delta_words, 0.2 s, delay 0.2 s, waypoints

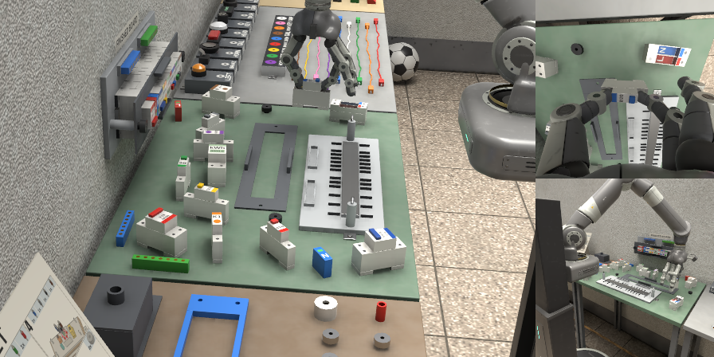R 132 715 1921, 0 100 0, 98 1 -18, 37, tips 0 -31 175, 30 95 176, 0 29 178, -30 95 176. Camera 837, 2 45 89, 100 -4 0

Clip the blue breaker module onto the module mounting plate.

R right 36 up 30 near 106 cw 2 close 15t500531487i500501500m500452475r500501500
